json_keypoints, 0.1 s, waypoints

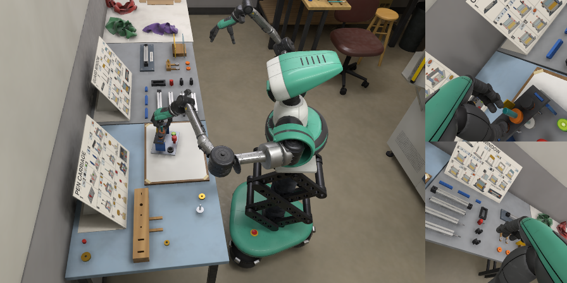R 404 -460 328, 0 1 -100, 100 0 0, 96, tips 15 -12 123, 21 106 124, 4 106 125, -13 107 122, -28 104 102. L 629 37 139, 7 1 -100, -99 13 -7, 21, tips 15 -29 124, 23 -65 125, 6 -65 125, -10 -40 65, -21 -39 58. Base. Camera 331 1163 1286, 3 -68 -73, -99 -12 6
{"right": {"points": [404.6, -460.9, 448.1, 346.0, -460.0, 328.4, 462.0, -459.9, 327.9], "thumb": [15.0, -12.0, 123.1], "index": [21.1, 105.7, 124.2], "middle": [3.9, 106.3, 125.3], "ring": [-12.5, 106.7, 121.6], "little": [-28.1, 104.4, 102.2]}, "left": {"points": [620.6, 35.5, 258.5, 608.8, 39.7, 137.4, 649.6, 34.2, 140.3], "thumb": [15.1, -28.7, 124.3], "index": [23.5, -64.6, 125.2], "middle": [6.4, -65.4, 125.4], "ring": [-10.2, -40.3, 65.3], "little": [-21.2, -38.9, 57.8]}, "base": [0.0, 0.0, 0.000]}

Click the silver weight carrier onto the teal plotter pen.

{"right": {"points": [404.5, -458.7, 448.7, 346.4, -458.7, 328.8, 462.4, -458.7, 328.6]}, "left": {"points": [592.6, 129.8, 257.3, 575.9, 136.9, 136.0, 624.1, 121.2, 139.1], "thumb": [15.0, -24.1, 124.3], "index": [23.5, -70.2, 125.2], "middle": [6.4, -70.0, 125.3], "ring": [-10.2, -40.3, 65.5], "little": [-21.4, -38.9, 59.3]}, "base": [0.0, -0.1, 0.000]}
